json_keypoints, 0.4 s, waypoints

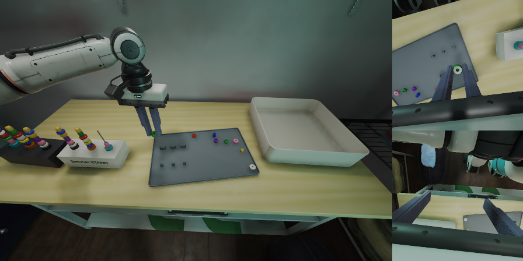R 201 -280 355, 0 0 -100, 0 100 0, 128. L 477 187 166, 0 -1 -100, 2 100 -1, 22. Base. Camera 152 9 505, 71 8 -70, 11 -99 0
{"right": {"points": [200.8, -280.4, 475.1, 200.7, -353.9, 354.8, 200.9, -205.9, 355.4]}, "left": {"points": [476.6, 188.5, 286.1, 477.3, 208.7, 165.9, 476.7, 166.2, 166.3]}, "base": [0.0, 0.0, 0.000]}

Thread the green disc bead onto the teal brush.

{"right": {"points": [200.7, -280.7, 475.2, 200.6, -354.3, 355.0, 200.9, -206.3, 355.4]}, "left": {"points": [466.3, 329.9, 331.7, 466.5, 339.5, 211.7, 466.2, 319.5, 211.8]}, "base": [-0.1, 0.0, 0.000]}
